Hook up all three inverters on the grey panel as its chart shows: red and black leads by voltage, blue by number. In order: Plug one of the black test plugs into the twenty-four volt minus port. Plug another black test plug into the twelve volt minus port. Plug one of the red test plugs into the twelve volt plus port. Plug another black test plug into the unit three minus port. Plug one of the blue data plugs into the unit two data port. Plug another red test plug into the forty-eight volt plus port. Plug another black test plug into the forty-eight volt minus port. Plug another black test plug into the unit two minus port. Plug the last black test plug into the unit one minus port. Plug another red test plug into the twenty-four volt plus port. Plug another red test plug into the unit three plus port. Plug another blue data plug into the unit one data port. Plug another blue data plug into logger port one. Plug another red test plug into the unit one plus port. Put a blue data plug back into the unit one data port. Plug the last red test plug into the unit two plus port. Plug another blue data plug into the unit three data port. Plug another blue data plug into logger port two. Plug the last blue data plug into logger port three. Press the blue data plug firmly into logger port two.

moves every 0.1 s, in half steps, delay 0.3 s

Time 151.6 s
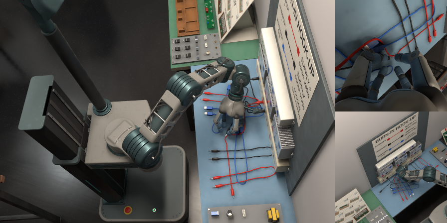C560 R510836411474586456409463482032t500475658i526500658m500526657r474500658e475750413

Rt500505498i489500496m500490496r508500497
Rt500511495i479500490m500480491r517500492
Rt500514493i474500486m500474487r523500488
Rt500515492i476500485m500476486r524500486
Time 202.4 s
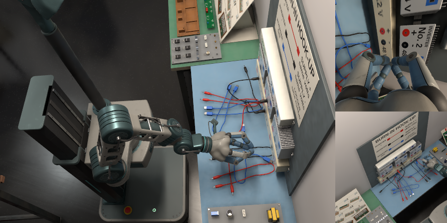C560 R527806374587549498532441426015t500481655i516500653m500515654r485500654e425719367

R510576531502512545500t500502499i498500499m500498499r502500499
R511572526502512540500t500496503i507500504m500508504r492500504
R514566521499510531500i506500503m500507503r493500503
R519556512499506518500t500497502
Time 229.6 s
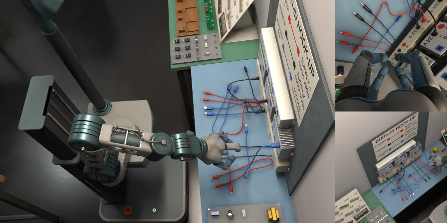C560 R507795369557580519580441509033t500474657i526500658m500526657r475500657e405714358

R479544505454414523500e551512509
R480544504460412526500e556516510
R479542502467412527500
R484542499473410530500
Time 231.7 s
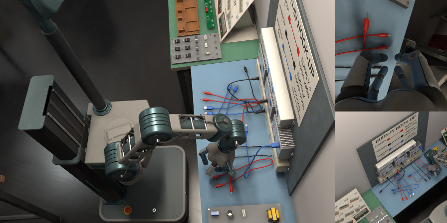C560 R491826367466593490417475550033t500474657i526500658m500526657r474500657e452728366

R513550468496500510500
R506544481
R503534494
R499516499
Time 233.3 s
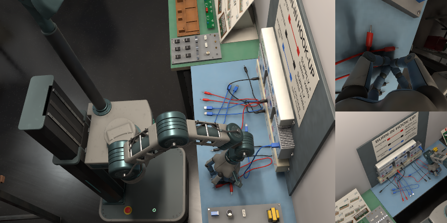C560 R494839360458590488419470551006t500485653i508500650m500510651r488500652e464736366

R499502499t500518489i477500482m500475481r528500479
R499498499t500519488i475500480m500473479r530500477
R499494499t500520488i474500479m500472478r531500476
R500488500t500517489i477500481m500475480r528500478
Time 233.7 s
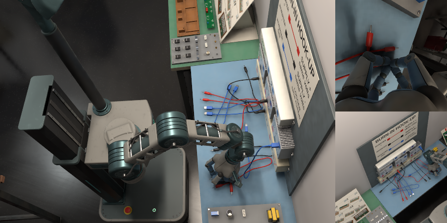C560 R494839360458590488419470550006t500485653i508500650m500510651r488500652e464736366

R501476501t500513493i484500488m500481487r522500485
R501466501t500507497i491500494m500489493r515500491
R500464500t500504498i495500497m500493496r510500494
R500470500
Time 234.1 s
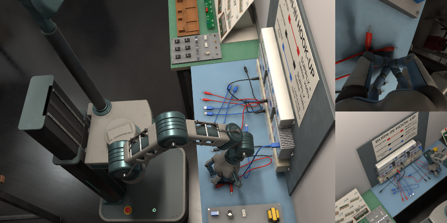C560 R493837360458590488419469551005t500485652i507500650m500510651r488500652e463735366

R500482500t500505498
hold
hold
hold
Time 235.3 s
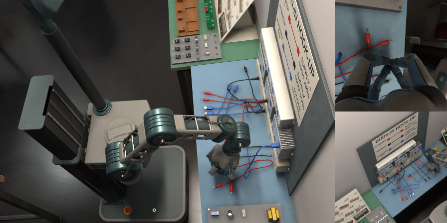C560 R497826366473595488439492579007t500485653i509500651m500511652r487500653e451728367

R535470542499588456500t500518489i477500482m500475481r528500479
R536470541505588456500t500521486i474500478m500472477r531500474
R537474537512588457500i475500479r531500475e458494505
R537482534518588457500
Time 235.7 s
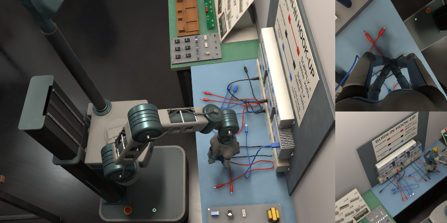C560 R504820375498599490498510599006t500485653i507500650m500510651r488500653e442723369

R538494529523588456500
R539502525528586458500
R536508520533584457500
R535510518539580457500
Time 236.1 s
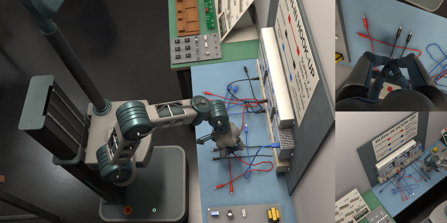C560 R513816383524597492559492581006t500484653i507500650m500510651r488500653e435722370

R535512515546578458500
R535512515551576459500
R532512513553572459500
R530512511558568461500
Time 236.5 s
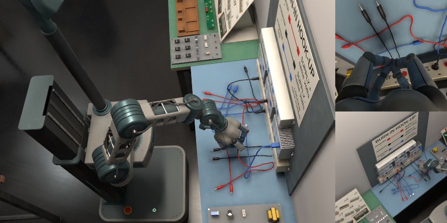C560 R521817388548588494585456529006t500484653i507500650m500510651r488500653e432723372

R531514507558560463500e518516516
R536514505554550468500e532514516
R543514501546538474500e537518512
R542514498534528480500e533526511
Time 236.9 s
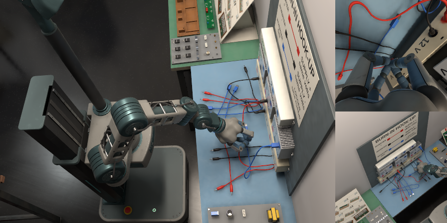C560 R529819390568573496567435465006t500484653i507500650m500510651r488500652e433726376

R535510497523518486500
R524508497514510491500
R513504498507506495500t500519488i478500482m500475480r528500478
Rt500514492i484500489m500481487r521500485
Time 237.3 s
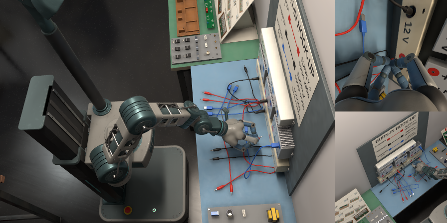C560 R538821391579561497543441432006t500484653i507500650m500510651r488500652e440731378

R500500500t500509496i491500495m500488493r514500491
Rt500505497i496500497m500493496r509500494
hold
hold
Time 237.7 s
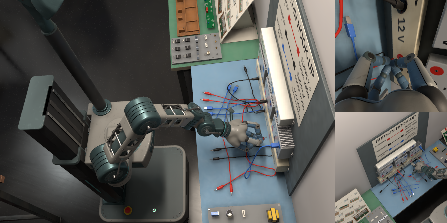C560 R540822390581559496538443427007t500484653i507500650m500510651r488500653e441732378

hold
hold
hold
hold
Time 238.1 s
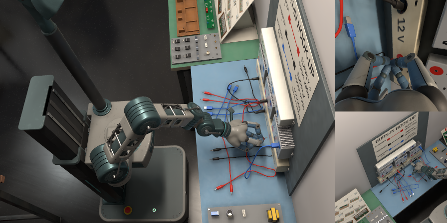C560 R540822390581559496539443427008t500484653i509500651m500511652r488500653e441732378

hold
R504496501501510514500
R511492502501518528500
R514490505503516527500t500507497i492500495m500490494r512500493
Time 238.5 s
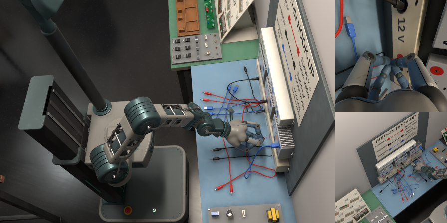C560 R540822390581559496539443427008t500484653i509500650m500511652r488500653e441732378

R510494504502510515500t500510495i488500492m500485490r516500489
R507498501502504507500t500509495i489500493m500486491r515500490
R507498501500502506500t500505497i494500497m500492495r510500494
R508494500501500514500
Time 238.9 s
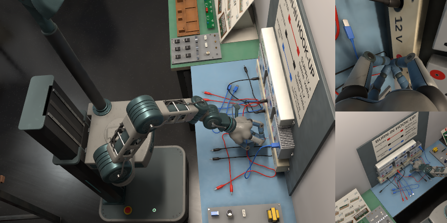C560 R542821391571570491540449423008t500484653i509500650m500511652r488500653e443730379

R508490500504500525500
R508488500506500532500t500507497i492500495m500490494r512500493
R507488498504500531500t500510495i488500492m500485491r516500490
R506486503504500520500t500513493i484500489m500481487r520500486
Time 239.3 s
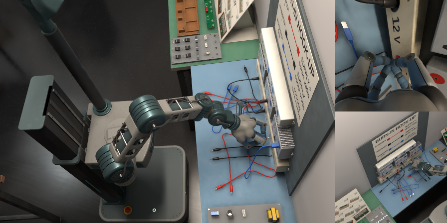C560 R543820391564576490543454422008t500484653i508500651m500511652r488500653e447730378

R504484504502500507500t500516491i481500486m500478484r524500483
R504488501t500518489i478500483m500475481r527500479
Rt500521486i475500479m500472477r531500475
R506498500
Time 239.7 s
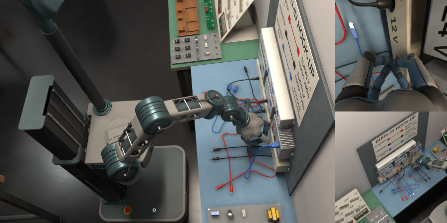C560 R544818391549587492550465421007t500484653i507500650m500511651r488500653e450729377

R504500501
R504500504500500494500i476500480
R504498504498500490500
R504496504499500489500
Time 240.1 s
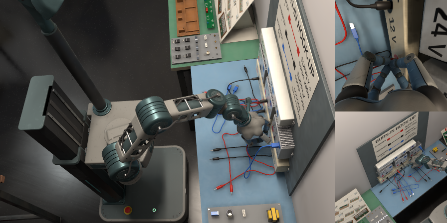C560 R544817391549587492550465421007t500484653i506500649m500510651r488500652e451729376

R506496503499500489500
R507496501499498489500
R504498501499498489500
R503496503500500492500
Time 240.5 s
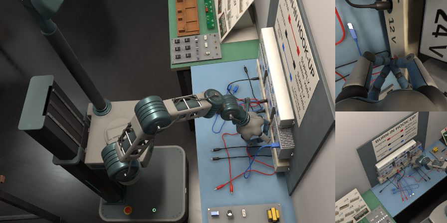C560 R544817391553584491548462421007t500484653i506500649m500510651r488500652e449729377

hold
hold
hold
hold
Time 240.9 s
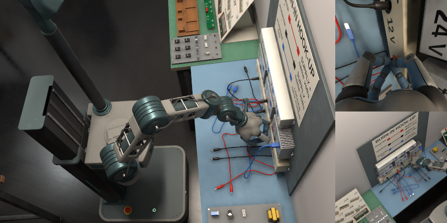C560 R544817391557582491546459421007t500484653i506500649m500510651r489500652e448729377

hold
hold
hold
R504500501
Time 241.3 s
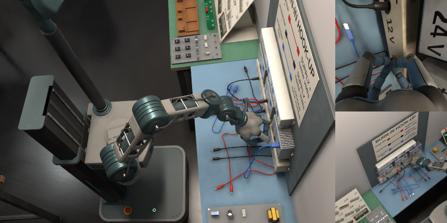C560 R544817391557581491546459421007t500484653i506500649m500510651r489500652e448729377

R506500500
hold
R506498503t500521487i476500481m500472478r529500476
Rt500515492i484500489m500480486r521500485
Rt500503499i502500501m500498499r503500498
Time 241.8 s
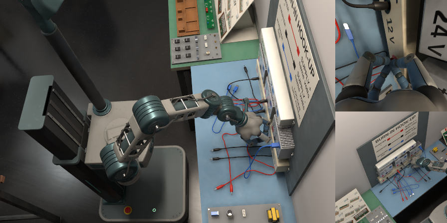C560 R544817391557582491546459421007t500484653i506500649m500510651r489500652e448729377

Rt500494504i515500508m500511506r489500505
R501500501500498494500t500492505i516500508m500513506r487500506
R490508499499494475500t500491505r486500506
R479514500499488453500t500495502i511500504m500506502r489500504
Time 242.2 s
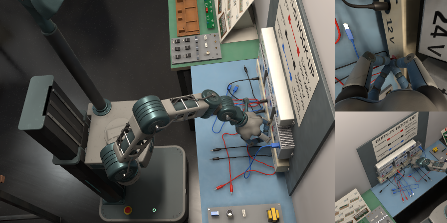C560 R545817391557581491546459421009t500484654i508500651m500512652r488500653e448729377

R472520498498484434500t500499500i510500503r497500501e451522512
R467524497496482424500t500501499i504500501r501500499
R467524497495484422500i501500500r503500499
R473522503494486429500i499500500
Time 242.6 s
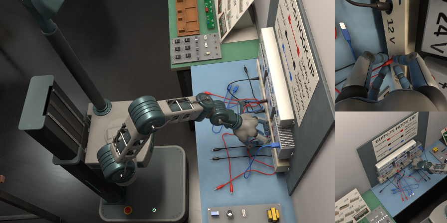C560 R543818391575566494540449424029t500475658i522500657m500523657r474500659e441731378

R482516505496490453500
R492508506498494479500t500504500i495500500m500496500r504500500
R501500501t500505500i494500500m500495500r506500500
R504500498t500505500i494500500m500495500
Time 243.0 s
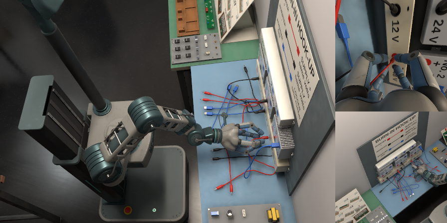C560 R538822391597522502517431429028t500477658i524500658m500524657r476500658e441748387

Rt500505500i494500500m500495500r506500500
R503500500t500505500i494500500m500495500r506500500
Rt500505500i494500500m500495500r506500500
Rt500505500i494500500m500495500r506500500
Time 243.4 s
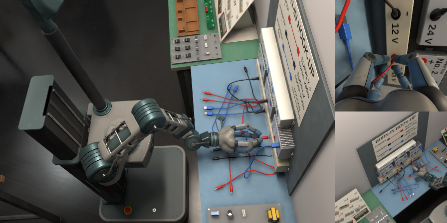C560 R538822391598517503515430430018t500482658i519500658m500519657r481500658e442750387

R501498499t500505500i494500500m500495500r506500500
R503498500t500505500i494500499m500495500r506500499
R503498500t500506500i493500499m500494500r507500499
R503498500t500507499i498500499m500499500r503500499
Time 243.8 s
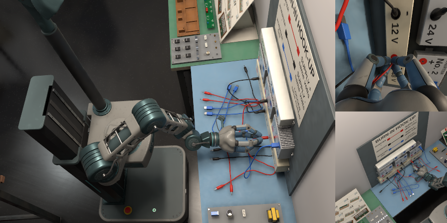C560 R538822391598517503514430430007t500487658i512500658m500514658r488500658e442750387

R508498500t500506497i491500496m500493496r509500496e513500504
R517500502t500519488i472500482m500473483r528500482e518500501
R521500503t500528480i458500467m500459468r542500467
R524498500t500533475i453500458m500454460r547500458
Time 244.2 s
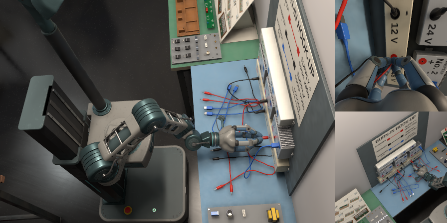C560 R538821391598517503514430430002t500491659i511500659m500512659r489500659e443750387

R525500499
R521502500
hold
hold
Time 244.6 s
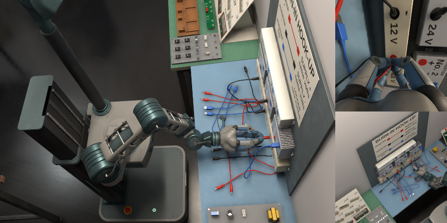C560 R540821392598517503515430430000t500492658i508500658m500510658r491500659e444750387

hold
R511502499
R506500500t500531476i455500460m500455461r546500459
R503500500t500522484i466500473m500466474r535500472
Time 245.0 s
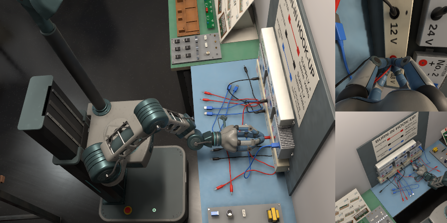C560 R540821392598517503515430430000t500492658i508500658m500510658r491500659e445750387

R500500500t500502494i492500491m500491491r509500490
R496500499t500487499i512500498m500510499r489500498
R493498499500500503500t500495500i506500499m500504500r495500499
R482488499499500516500t500482503i518500501m500516502r483500501
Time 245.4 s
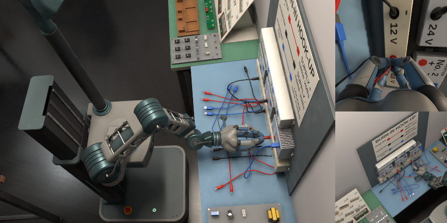C560 R540821392598517503514430430000t500491658i508500658m500510658r490500659e444750387

R479478500498500528500t500492501i510500501m500510501r490500501
R476480500493498526500t500493500i508500501m500508501r492500501
R473482503485496516500t500501500i500500501m500501500r499500500
R463478505472490515500i499500500m500499500r501500500
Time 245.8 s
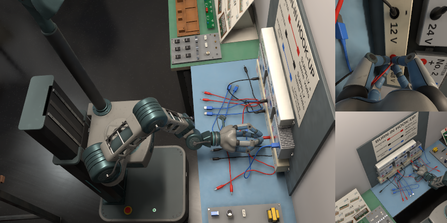C560 R538820391598521503517431430016t500482657i517500657m500517657r483500657e443746387

R455472508459484522500t500504500i496500500m500496500r504500500
R445470507443474530500t500507497i489500495m500489496r511500496
R440472513432464539500t500503500i496500500m500496500r504500500
R440480516427454542500t500507497i490500495m500490495r510500495
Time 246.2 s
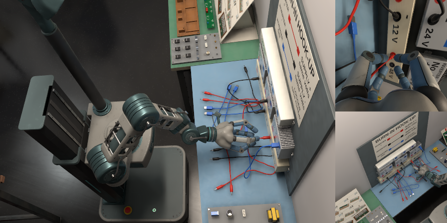C560 R531815392593538503532425442028t500477658i523500658m500524657r476500657e435729381

R441486517424446545500t500501501i501500502m500500502r499500502
R443490515428438546500t500505497i492500496m500491496r508500496
R441490514433432547500t500499502i502500503m500502503r498500503
R441490511438428547500t500505498i492500496m500493496r508500496
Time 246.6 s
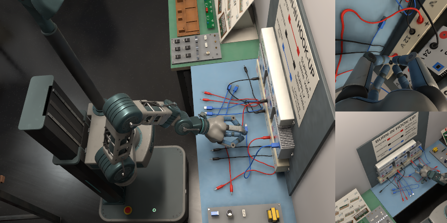C560 R518811394579561503562421494013t500483656i515500655m500515655r485500655e425716372

R442492510446424548500t500499502i503500503m500503503r497500503
R445496507453418549500t500504498i493500497m500492497r507500497
R451500507460414547500t500497501i505500502m500504502r496500502
R458506505468412547500t500505498i492500496m500492496r508500496
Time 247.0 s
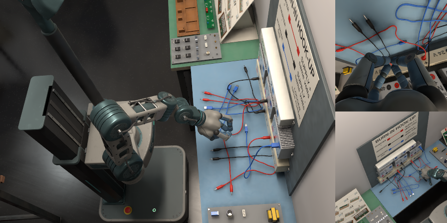C560 R505810397554584501568456558007t500486655i512500655m500512655r488500655e420713366

R466510502474410549500t500496502i504500502m500503502r496500502
R470512500482408549500t500503499i494500497m500493497r506500497
R473514500491406549500t500504498i493500497m500492496r507500497
R476514497499408548500t500509495i486500492m500485491r514500492
